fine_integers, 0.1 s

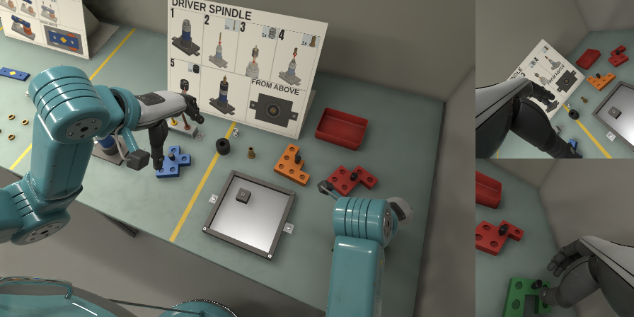R 532 -255 933, 0 0 -100, 82 -57 0, 30, tips 15 24 124, 24 69 125, 7 69 125. L 418 126 1114, 0 0 -100, -100 0 0, 96, tips 15 12 123, 21 -106 124, 4 -106 125. Base. Camera 239 -164 1565, 38 33 -86, 55 -83 -8
53203,-25543,93347,-27797,-14559,56,3015,1524,2389,12408,2361,6929,12520,650,6879,12494,41765,12565,111383,-22215,22209,3,9600,1515,1197,12310,2121,-10566,12424,410,-10619,12530,0,0,0

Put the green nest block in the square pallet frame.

53175,-25545,93379,-27797,-14572,30,3036,1519,2430,12399,2363,6921,12520,651,6962,12490,41754,12575,111382,-22216,22210,2,9600,1515,1197,12310,2121,-10566,12424,410,-10619,12530,1,0,0
